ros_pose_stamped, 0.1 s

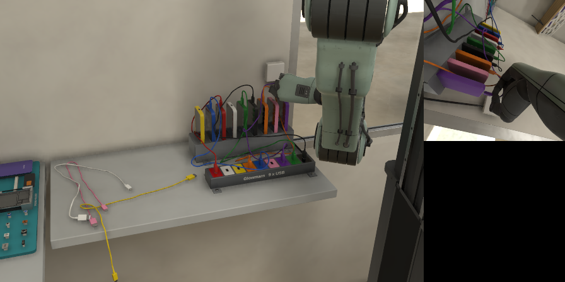R 33 -744 1041, 12 -97 -20, 98 8 19, 0, tips 20 49 129, 25 61 131, 8 54 75, -14 52 67. Camera 285 672 1612, -2 -88 -47, -100 2 -1
pose: {position: {x: 0.0330, y: -0.7438, z: 1.0410}, orientation: {x: 0.567, y: 0.527, z: -0.374, w: 0.511}}
gripper: {position: 0.0000}
thumb: {thumb_x: 0.0202, thumb_y: 0.0492, thumb_z: 0.1286}
index: {index_x: 0.0253, index_y: 0.0615, index_z: 0.1305}
middle: {middle_x: 0.0080, middle_y: 0.0541, middle_z: 0.0751}
ring: {ring_x: -0.0142, ring_y: 0.0516, ring_z: 0.0671}

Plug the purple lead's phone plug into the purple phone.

pose: {position: {x: 0.0331, y: -0.7439, z: 1.0363}, orientation: {x: 0.568, y: 0.527, z: -0.373, w: 0.511}}
gripper: {position: 0.0003}
thumb: {thumb_x: 0.0281, thumb_y: 0.0778, thumb_z: 0.1067}
index: {index_x: 0.0323, index_y: 0.0345, index_z: 0.1077}
middle: {middle_x: 0.0080, middle_y: 0.0541, middle_z: 0.0748}
ring: {ring_x: -0.0142, ring_y: 0.0515, ring_z: 0.0672}
